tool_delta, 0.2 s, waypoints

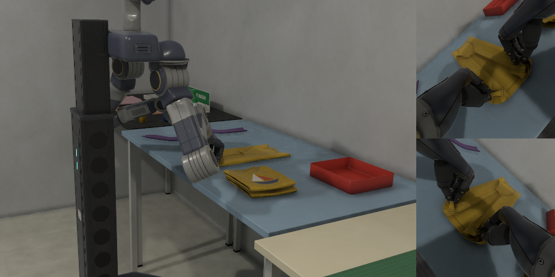R 7 542 1738, -10 99 9, 66 0 75, 0, tips 15 40 125, 21 52 126, 4 50 125, -13 47 122, -27 49 109. L -51 544 1853, 1 99 -14, -99 -1 -15, 0, tips 16 -39 126, 23 -51 126, 5 -51 124, -12 -47 121, -27 -49 110. Base. Camera 564, 1 25 97, 100 -2 0

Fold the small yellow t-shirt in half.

R500502487500500500500t504536482i498480491m501492496r500500500l500500500 L500497487t503463482i496521490m500507497r500499500l500500500 B500500500
